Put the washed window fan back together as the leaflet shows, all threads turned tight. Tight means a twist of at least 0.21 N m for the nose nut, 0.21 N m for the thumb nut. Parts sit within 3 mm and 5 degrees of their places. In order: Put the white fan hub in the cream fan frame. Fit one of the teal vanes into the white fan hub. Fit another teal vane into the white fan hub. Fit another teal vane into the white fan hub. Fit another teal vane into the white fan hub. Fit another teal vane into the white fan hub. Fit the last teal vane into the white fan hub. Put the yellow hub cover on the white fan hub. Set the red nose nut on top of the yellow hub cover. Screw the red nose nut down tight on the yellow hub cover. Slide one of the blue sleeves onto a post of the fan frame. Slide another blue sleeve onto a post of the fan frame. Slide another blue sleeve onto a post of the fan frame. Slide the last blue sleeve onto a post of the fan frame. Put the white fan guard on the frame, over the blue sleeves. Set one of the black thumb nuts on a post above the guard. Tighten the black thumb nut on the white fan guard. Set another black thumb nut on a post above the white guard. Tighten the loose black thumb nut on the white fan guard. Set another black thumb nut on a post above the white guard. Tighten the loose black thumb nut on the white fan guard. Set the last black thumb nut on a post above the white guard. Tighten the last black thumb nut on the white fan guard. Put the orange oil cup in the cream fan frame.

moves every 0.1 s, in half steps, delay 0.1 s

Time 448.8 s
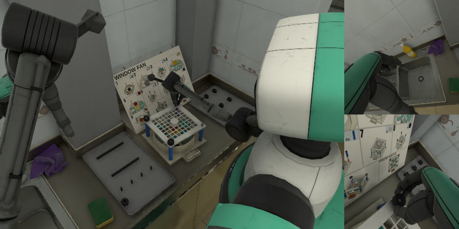C543 R507703487500600501547499588018t511529624i524561626m506564625r490543556l478542551e560660407 L443583334500600501587500451096t515512623i521394624m504394625r487393622l472396602e455591259

R504500501498530501500
R504500501500528500500
hold
Rt514533486i497484494
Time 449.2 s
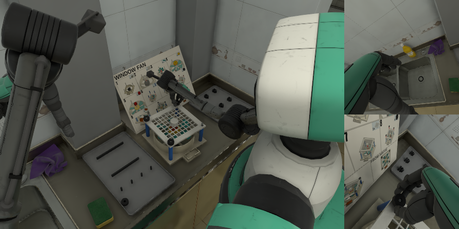C543 R507703487500600501562499579018t510529624i524561625m506564625r490543556l478542551e555657407 L443583334500600501587500451096t515512623i521394624m504394625r487393622l472396602e455591259

hold
Rt515534485m499483492
R504500499t510521494i497491497m499490496
R503500497498502501500t502504499i499499499m500498499
Rt500499500i500501500m500501500
Rt500499500i500501500m500501500
R501500498500490500500t501499500i500501500m500502500
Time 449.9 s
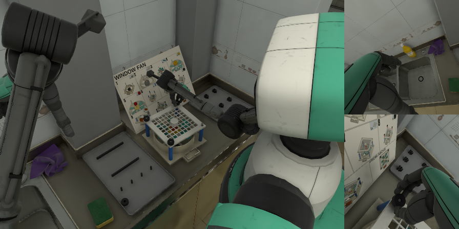C543 R507703487500600501562500578021t510527624i525562626m506565626r490543556l478542551e555657407 L443583334500600501587500451096t515512623i521394624m504394625r487393622l472396602e455591259

R501500498500464500500t501498500i499502500m500503500e542516500
R501500498499442498500t502494500i500508500m500506500r500498502l500499502
R501500498500432500500t503496500i499508499m500504500r500498504l501498503
R499498498500440500500t503499500i499505500m500502500r500498507l501498505
